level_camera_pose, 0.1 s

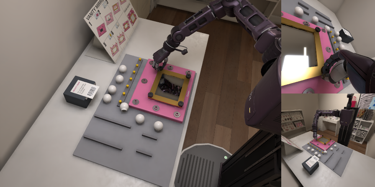R 141 877 784, 9 99 5, -88 11 -46, 19, tips 12 23 105, 20 54 106, 5 54 105, -9 35 47, -18 35 43. Base. Camera 943, 3 82 57, 100 -4 0
R535719446509599505412511454019t500500500i500500500m500500500r500500500l500500500 B500500500

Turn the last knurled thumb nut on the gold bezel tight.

R535719446510599503405511470004t504513497i498492498m500496498
